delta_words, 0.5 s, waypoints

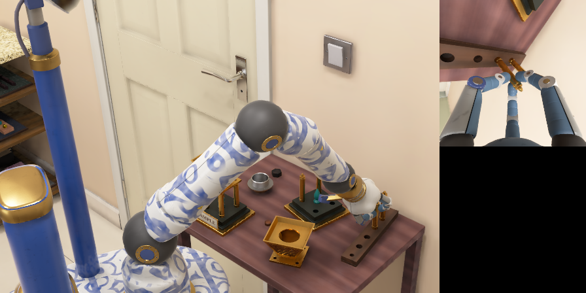R 328 1085 1371, 46 75 48, 51 -67 54, 11, tips 0 -13 145, 13 7 145, -12 6 146. Camera 1171, -3 54 84, 100 5 0

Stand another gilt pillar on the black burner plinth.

R left 1 up 13 away 1 tipnear 4 tipleft 3 close 11t500506498i491496496m510496495
